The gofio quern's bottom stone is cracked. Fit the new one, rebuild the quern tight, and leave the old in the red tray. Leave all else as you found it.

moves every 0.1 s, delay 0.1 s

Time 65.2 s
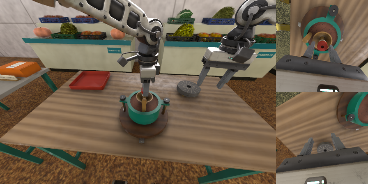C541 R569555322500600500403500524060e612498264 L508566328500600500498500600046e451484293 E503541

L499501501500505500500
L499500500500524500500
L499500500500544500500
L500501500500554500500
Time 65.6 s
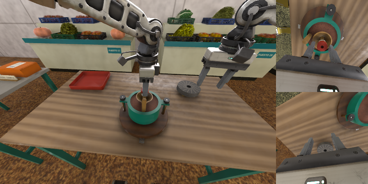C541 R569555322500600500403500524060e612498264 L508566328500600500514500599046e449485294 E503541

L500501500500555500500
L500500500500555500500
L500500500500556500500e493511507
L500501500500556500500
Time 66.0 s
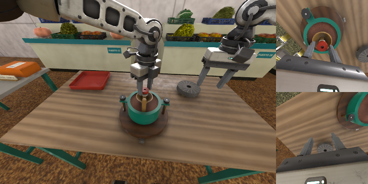C541 R569555322500600500403500524060e612498264 L508566328500600500582500558046e445491299 E503541

L500501500500555500500
L500500500500555500500
L500500500500556500500
L500500500500556500500
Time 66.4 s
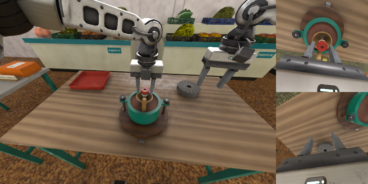C541 R569555322500600500403500524060e612498264 L508566328500600500598500478046e442496302 E503541

L500500500500555500500e496509505
L500500500500555500500
L500501500500556500500
L500501500500556499500
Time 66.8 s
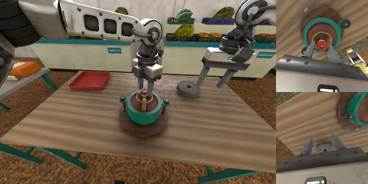C541 R569555322500600500403500524060e612498264 L508566328500600500550500413046e440501304 E503541

L500500500500556500500
L500500500500556500500e499508503
L500501500500555500500
L500500500500555500500
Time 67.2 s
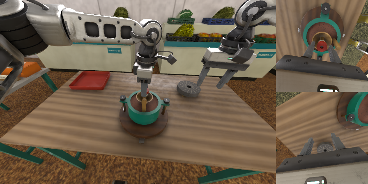C541 R569555322500600500403500524060e612498264 L508567328500600500468500405046e439506306 E503541

L500500500500556500500
L500500500500556500500
L500501500500555500500e500506502
L500501500500555500500
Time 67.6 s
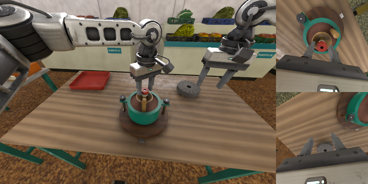C541 R569555322500600500403500524060e612498264 L508567328500600500409500460046e438510308 E503541

L500500500500556500500
L500500500500556500500
L500500500500553500500
L500501500500537500500
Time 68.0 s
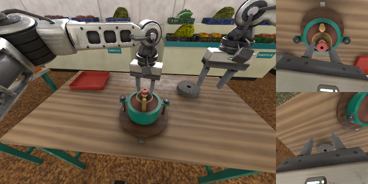C541 R569555322500600500403500524060e612498264 L508567328500600500409500540046e438513308 E503541

L500500500500519500500
L500500500500507500500
L500500500500502500500
hold
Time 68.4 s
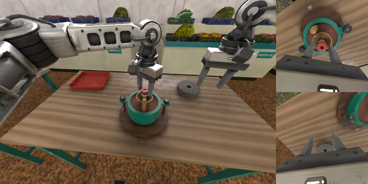C541 R569555322500600500403500524060e612498264 L508567328500600500429500571046e438515309 E503541

L500500500500500500460
L500500500500500500460
L500500500500500500463
hold
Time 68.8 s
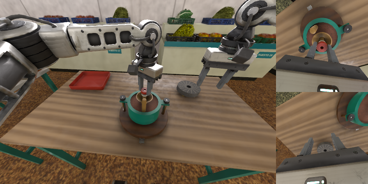C541 R569555322500600500403500524060e612498264 L508567328500600500430500571034e438515309 E503541

L500500500500496500500
L500500500500477500500e500493498
L500500500500456500500
L500499500500446500500
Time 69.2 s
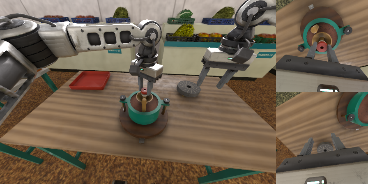C541 R569555322500600500403500524060e612498264 L508567328500600500420500560034e438514309 E503541

L500499500500444500500
L500499500500444500500
L500499500500445500500
L500498500500445500500e502489497
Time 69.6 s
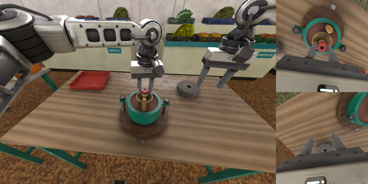C541 R569555322500600500403500524060e612498264 L508567328500600500402500482034e438511308 E503541

L500498500499444500500
L500498500499444500500
L500498500500444500500
L500498499500444500500e502488495
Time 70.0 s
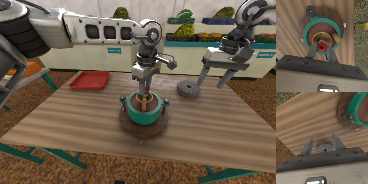C541 R569555322500600500403500524060e612498264 L508567328500600500446500416034e439507307 E503541

L500497499499444500500
L500497499499444500500
L500497499500448500500
L500497499500468500500
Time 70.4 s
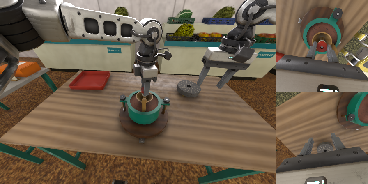C541 R569555322500600500403500524060e612498264 L508566328500600500527500404034e440502305 E503541

L500497499499489500500
hold
hold
L500497499500479500500
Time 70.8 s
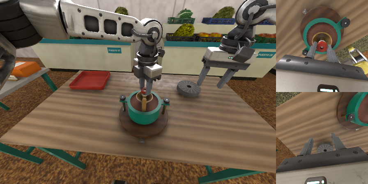C541 R569555322500600500403500524060e612498264 L508566328500600500553500415034e440501304 E503541

L500497499500458500500e503488495
L500497499499450500500
L500497499500449500500
L500497499500449500500
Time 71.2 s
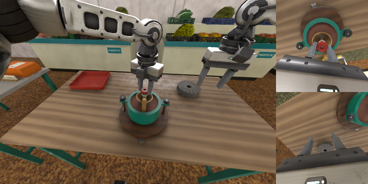C541 R569555322500600500403500524060e612498264 L508567328500600500582500443034e441498303 E503541

L500497499500450500500e505487492
L500497499500450500500
L500497499500449500500
L500497499500449500500
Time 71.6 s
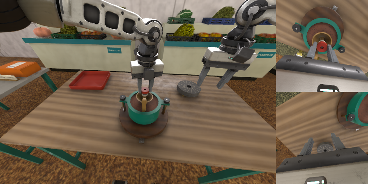C541 R569555322500600500403500524060e612498264 L508566328500600500597500524034e444493300 E503541

L500497499500449500500
L500497499500449500500
L501497499500450500500e510485489
L501497499500450500500
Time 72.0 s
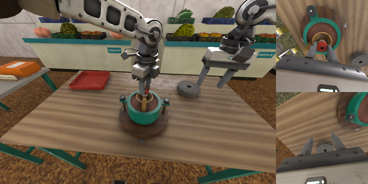C541 R569555322500600500403500524060e612498264 L508566328500600500553500585034e447488297 E503541

L501497499500453500500
L500498499500470500500
hold
hold
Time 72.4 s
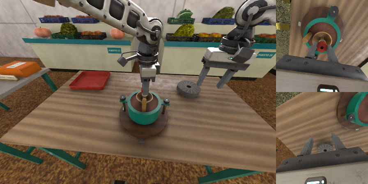C541 R569555322500600500403500524060e612498264 L508566328500600500493500600034e451483293 E503541

hold
R492500501500505500479 L500492500500504500500
R483500501500510500500 L499484500500509500500
R475500502500515500500 L496480501500513500500
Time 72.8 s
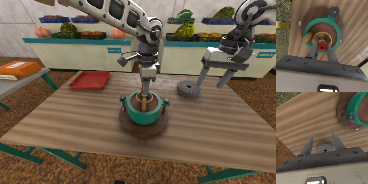C541 R568555322500600500403500525060e611498265 L508566328500600500493500600034e450483293 E503541

R471501502500517500500 L491483504500516500500
R469501503500518500500 L484496508500518500500
R468500503500519500500e478487514 L477510511500518500500
R468500503500519500500e476487513 L473518512500518500500
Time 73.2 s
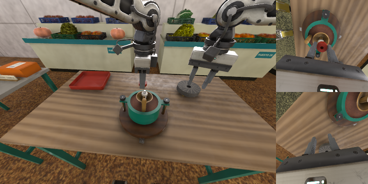C541 R556555324500600500413500549039e604494271 L504559330500600500517500599034e445483293 E503541

R468500502500518500500e476489512 L472520513500518500500
R469501502500518500500e477491512 L472521513500518500500
R469501503500519500500e476491512 L471520513500519500500e473520510
R469501503500519501500e475492511 L471520513500519500500e473522510
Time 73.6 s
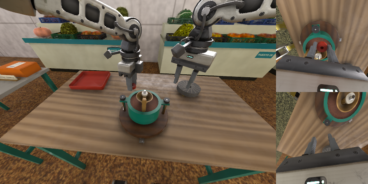C541 R542555325501600500430500572039e594489276 L492567335500600500543500590034e436488296 E503541

R468501503500518501500 L471521513500518500500
R469500503500518500500 L472521513501518500500
R469500502500518500500 L472521512501518500500e479520504
R469500502500519500500 L472521512500518501500e478524504
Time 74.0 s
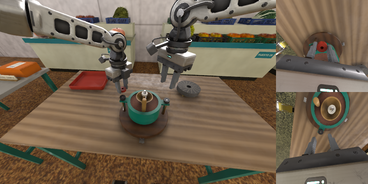C541 R528556326500600500453500588039e582486281 L479576341500600500567500574034e425497300 E503541

R469501503500519500500 L472520513500518500500
R469501503501518500500 L472520514500518500500
R471503502501517500500 L471520513500518500500
R478510502500513501500 L471521513501518500500
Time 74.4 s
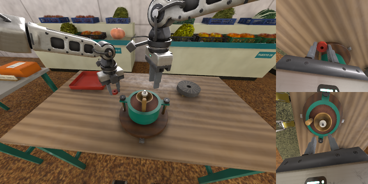C541 R514556327501600500479500598039e570484284 L467585346500600499584500554034e417507301 E503541

R487518501500508501500e486504506 L472521513501518500500
R495520501e492504504 L473521513500518500500
R499516500 L475522511500517500500
R500510500500500500500 L481526508500513500500
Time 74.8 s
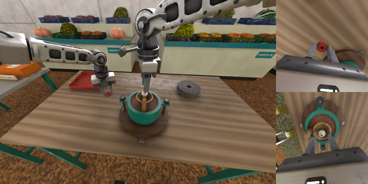C541 R508562328500600500493500600039e563486287 L455594352500600500596500529034e411514301 E503541

L488529506500508500500e496521502
L494525503501504501500e497520502
L498517501e500512502
L500509500500500500500
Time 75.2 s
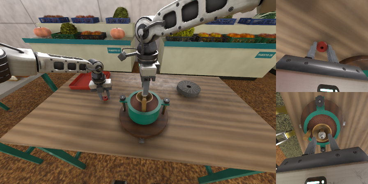C541 R508565328500600500493500600039e563486287 L449606355500600500599500515034e409523302 E503541

L500504500
R500500500
hold
hold
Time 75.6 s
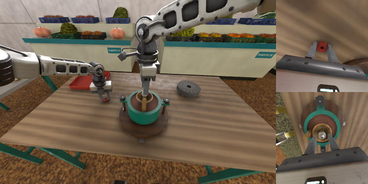C541 R508565328500600500493500600039e563486288 L449608355500600500599500515034e410524302 E503541

hold
L500500500500500500512
hold
hold
hold
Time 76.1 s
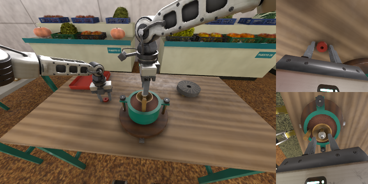C541 R508565328500600500493500600039e563486288 L449608355500600500599500515046e409524302 E503541

R500501500 L500499500500501500500
R500505500 L500494500500503500500
R500510500 L500486500500505500500
R500512500 L501476499500508500500
R500511500 L500468497500512500500
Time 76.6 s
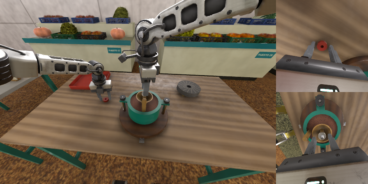C541 R508567328500600500493500600039e563487288 L449605355500600500599500511046e409522302 E503541

R500506500 L499463494500515500500
R500503500500500500461 L499462490500515500500
L499464489500514500500
L499469490499513500500
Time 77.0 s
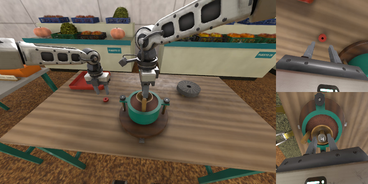C541 R508570328500600500493500600026e562488289 L448590352500600500600500491046e405516298 E503541

L500477493499510500500
L500485495500506500500
L500493497
hold
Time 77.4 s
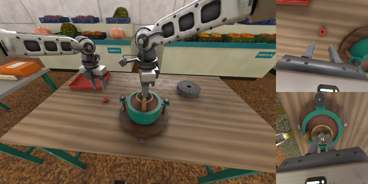C541 R508570328500600500493500600026e562489289 L448580349500600500597500476046e402512295 E503541

hold
R500492500500504500500 L508497498500505500484
R500482500500509500500 L516494495500510500500
R501473501500513500500 L524490492500514500500e510491504
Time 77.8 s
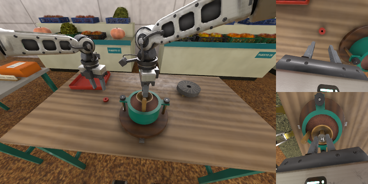C541 R508569328500600500495500600026e563488289 L449579348500600500596500473031e403511295 E503541

R504472501500516500500 L529489490500517500500
R512483502500518500500 L531488489500519500500
R520497505500519500500 L531488489499519500500
R527510507500519500500e518504500 L531488490500519500500
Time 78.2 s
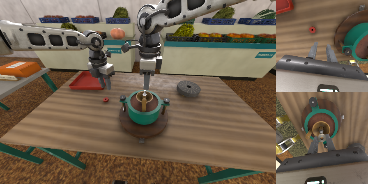C541 R510559329500600500518500598026e564483285 L461574344500600500587500450030e408508297 E503541

R531518508500519500500e525513505 L532488490500519499500
R533521508500519500500e529519507 L531488489500519500500
R533521508500518500500e530521506 L531488489500519500500
R532521508500518500500e529521504 L531488489500518500500
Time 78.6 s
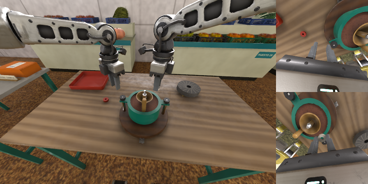C541 R523565332500600500546500589026e574488286 L475569339500600500569500428030e415505300 E503541

R532520508500519500500e525519502 L531488490499518500500
R533520508500519500500e524519501 L531488490499519500500
R533520508500519500500e526523500 L531488489500519499500
R533521508500519499500e524523499 L532488489500519499500
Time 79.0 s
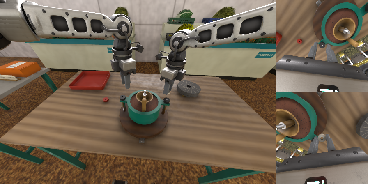C541 R537574335500600500569500573026e586497287 L488563335500600500546500411030e424503302 E503541

R533521508500518499500e519518498 L531489490500518500500
R532520509500518500500e518518497 L529491490500517500500
R532520508500519500500e517518496 L526495491500516500500
R533521508500519500500e516519496 L519507493500512500500
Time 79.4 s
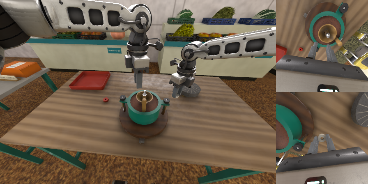C541 R551584339500600500586500550026e595506286 L502559330500600500520500402030e434501304 E503541

R532521508500518500500e516520495 L512518496500507499500
R529523507500516500500e512519497 L506520498500503500500
R524526506500514499500 L502517500500501500500
R517531505501510499500 L500510500
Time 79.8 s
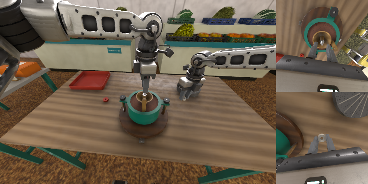C541 R564591341499600499596501528026e602514284 L507563328500600500507500400030e439504305 E503541

R511533503501507500500e504524503 L499505500
R506528501e503523503
R502520500
R499510501
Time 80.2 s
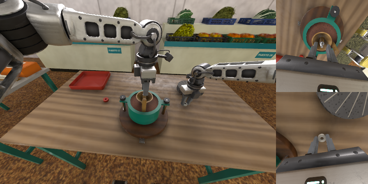C541 R571606343500600500599500514026e603523285 L508567328500600500507500400030e439505306 E503541

R499504500
hold
hold
R500500500500500500514
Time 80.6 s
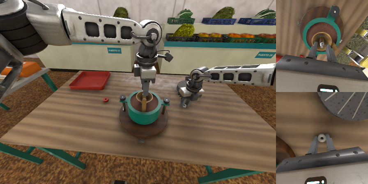C541 R571609343500600500599500514026e603524286 L508567328500600500507500400030e439505306 E503541

hold
hold
hold
R500497500500501500500 L500504501
R500490500500504500500 L500511501
